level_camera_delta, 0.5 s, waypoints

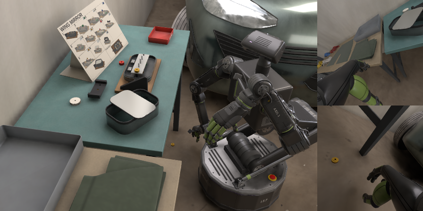R 281 1713 1724, 1 100 1, -27 0 96, 40, tips 15 19 124, 24 74 126, 6 74 125, -10 40 66, -22 39 60. L 230 837 867, 0 100 0, 94 0 34, 96, tips 15 12 123, 21 -106 124, 4 -106 125, -13 -107 122, -28 -104 102. Base. Camera 1791, 1 63 77, 100 -1 0

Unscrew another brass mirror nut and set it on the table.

R500500500500500500499t500500500i500500500m500501500r500501500l500500499 L499500501500500500500 B539418648
